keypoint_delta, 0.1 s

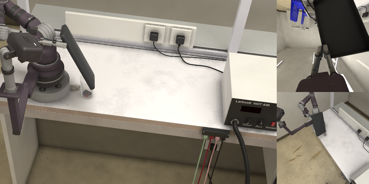R -183 911 1178, 98 18 1, -7 33 94, 2. Camera 1962, 5 68 73, 100 -7 0

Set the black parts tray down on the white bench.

R516470497496520506495520496
